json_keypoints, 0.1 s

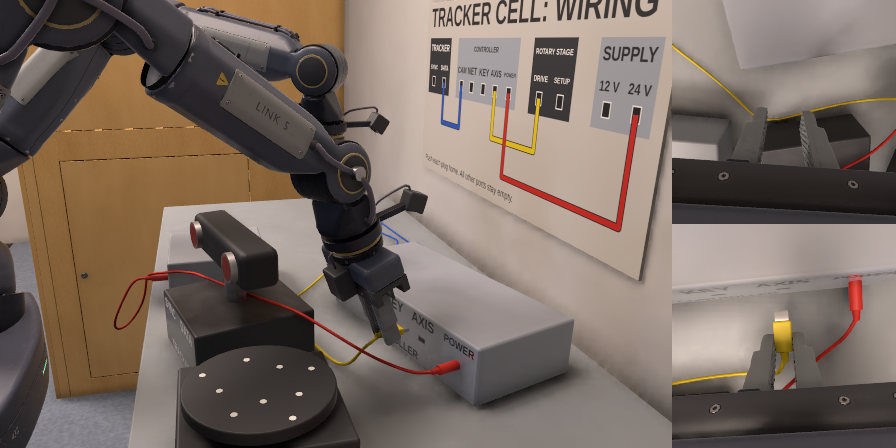R 604 -63 69, 33 7 -94, 24 -97 1, 15. L 572 121 153, 4 0 -100, 0 -100 0, 30. Base. Camera 383 -676 415, 24 92 -30, 97 -25 0
{"right": {"points": [564.2, -71.2, 182.4, 599.8, -45.8, 69.3, 608.3, -79.6, 69.7]}, "left": {"points": [568.1, 121.6, 272.9, 572.5, 96.2, 153.1, 572.3, 146.1, 152.9]}, "base": [0.0, 0.0, 0.000]}

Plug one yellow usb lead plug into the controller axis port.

{"right": {"points": [562.9, -72.4, 163.3, 600.7, -53.5, 50.5, 605.7, -73.3, 50.7]}, "left": {"points": [568.6, 121.1, 272.7, 572.8, 95.9, 152.8, 572.6, 145.7, 152.6]}, "base": [0.1, 0.0, 0.000]}
